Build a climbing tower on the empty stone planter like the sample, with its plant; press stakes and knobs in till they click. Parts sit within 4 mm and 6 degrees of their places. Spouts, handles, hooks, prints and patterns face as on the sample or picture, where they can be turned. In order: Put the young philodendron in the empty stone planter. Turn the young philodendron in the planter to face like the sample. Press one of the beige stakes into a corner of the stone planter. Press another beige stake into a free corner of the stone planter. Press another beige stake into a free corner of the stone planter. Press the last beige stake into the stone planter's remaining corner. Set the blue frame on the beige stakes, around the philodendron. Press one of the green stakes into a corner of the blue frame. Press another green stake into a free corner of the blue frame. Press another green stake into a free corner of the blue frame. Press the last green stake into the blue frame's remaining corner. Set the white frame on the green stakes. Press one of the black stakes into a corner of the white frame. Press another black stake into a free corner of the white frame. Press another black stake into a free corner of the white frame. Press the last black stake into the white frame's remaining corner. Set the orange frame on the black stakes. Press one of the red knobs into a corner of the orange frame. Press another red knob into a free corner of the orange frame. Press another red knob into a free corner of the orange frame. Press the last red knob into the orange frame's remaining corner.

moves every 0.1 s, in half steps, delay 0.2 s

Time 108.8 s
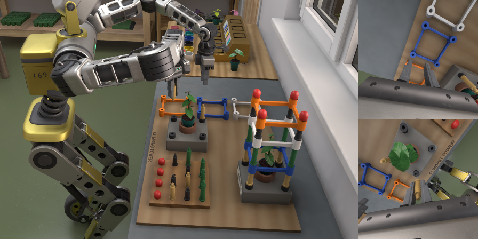C534 R498670542500600499426499433014e487602470 L530680591500600500515500401030e471605629

R501558498
R501534498
R500514500
hold
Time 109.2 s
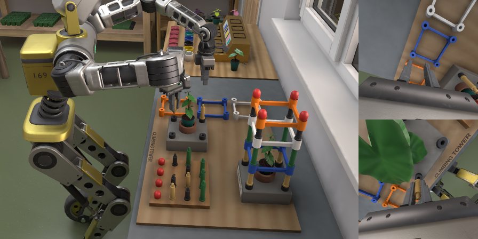C534 R499685544500600500426500433014e490609475 L530680591500600500515500401030e471605629

hold
R499508497
R498516495
R497518496
R500518500
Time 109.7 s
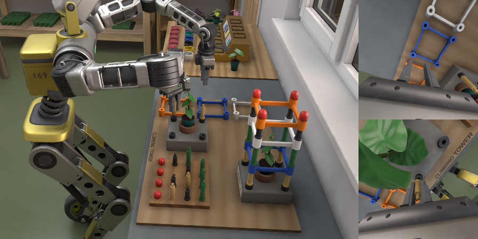C534 R499686544500600500426500433014e491611475 L530680591500600500515500401030e471605629

R500522500
R500526500
R500528500
R500536500
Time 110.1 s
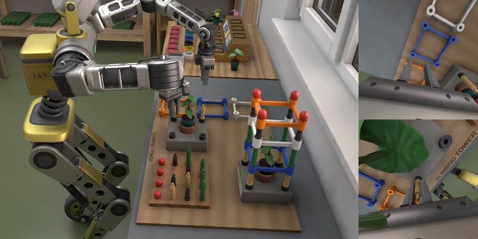C534 R499690543500600500426500433014e491613475 L530680591500600500515500401030e471605629

R501538498
hold
hold
hold
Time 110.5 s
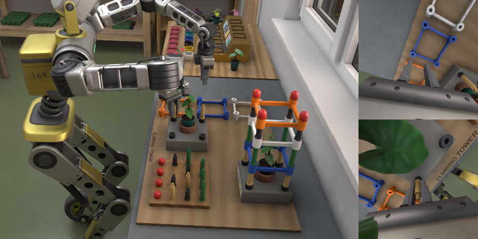C534 R499691543501600500426500433015e491613475 L529679591500600500515500401030e471605629

R501518498
R500504500
R500502500
R500500500500500500516
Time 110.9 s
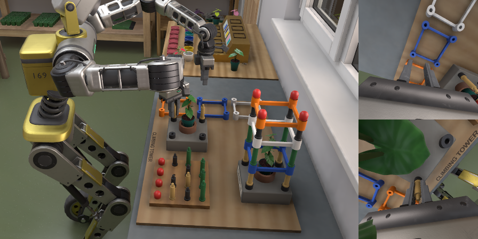C534 R499691543500600500426500433014e491614475 L530680591500600500515500401030e471605629

hold
hold
hold
R500496500
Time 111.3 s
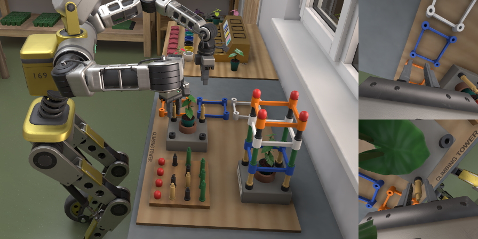C534 R499691543500600500426500433030e491614475 L530680591500600500515500401030e471605629

R500478500
R500454500
R499428497e488460489
R496412491e482452482
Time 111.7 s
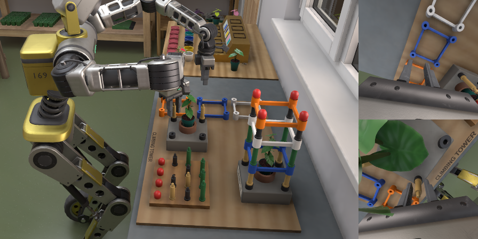C534 R499688543500600500426500433030e491613475 L530680591500600500515500401030e471605629

R487412473500504500500e475456465
R477426448500510500500e466466443
R472452423500514500500e458482420
R472478405500516500500e450500408
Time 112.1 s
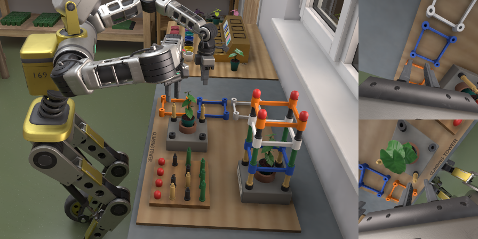C534 R497669539501600500425500434030e487604470 L530680591500600500515500401030e471605629

R483502397499518502500e446518403
R496518397499518502500e443530408
R511528398499518502500e442538419
R524532400500518500500e441540430
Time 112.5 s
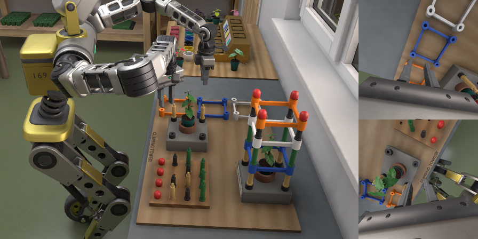C534 R492666518500600500417501444030e476603451 L530680591500600500515500401030e471605629

R533538404500518500500
R540540408497518501500
R542542409497518501500
R543544412498516499500
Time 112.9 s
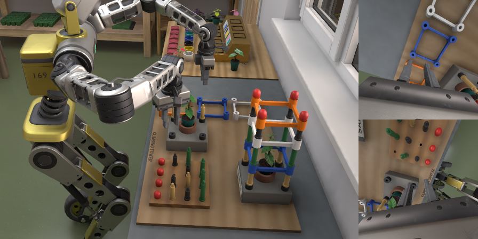C534 R497673497500600501410500456030e463612435 L530680591500600500515500401030e471605629

R540546413498516499500
R537548413500516500500
R532556415500516500500
R525562421498516499500
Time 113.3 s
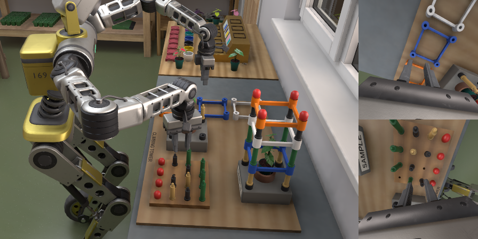C534 R506683477499600500405499468030e455619428 L530680591500600500515500401030e471605629

R518564442499512497500
R509562464e498508499
R504550484500502500500e507502504
R501536498e511500505
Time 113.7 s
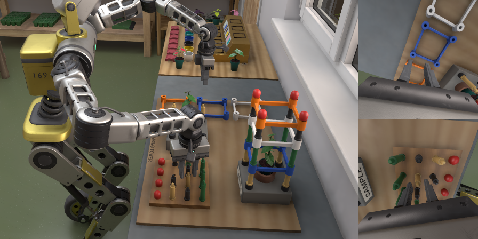C534 R511697462500600500403500478030e451624426 L530680591500600500515500401030e471605629

R501520503
hold
R500500500
hold
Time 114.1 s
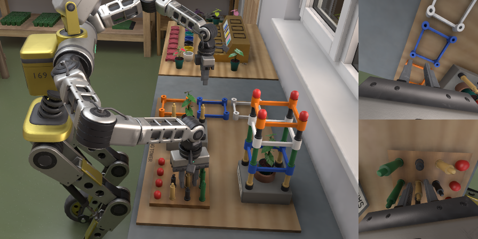C534 R511703461500600500402500478030e453624427 L530680591500600500515500401030e471605629

R500500500500500500470
hold
hold
hold
R500496500
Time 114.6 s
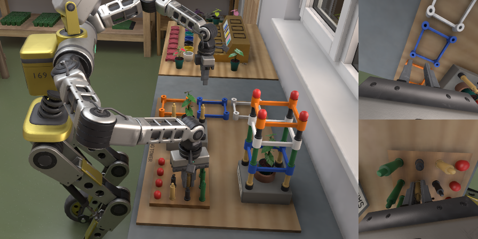C534 R511703461500600500402500478014e453624427 L530680591500600500515500401030e471605629

R500480500
R500458504
R503438517
R508426533
R517426556
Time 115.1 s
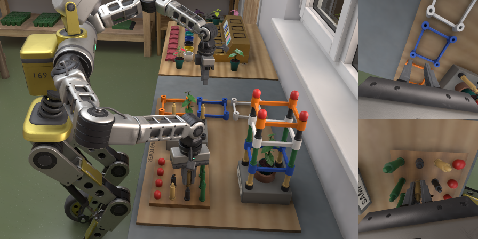C534 R511699462500600500402500478014e452624426 L530680591500600500515500401030e471605629

R520432575
R522444590
R524454598e564460550
R527464601
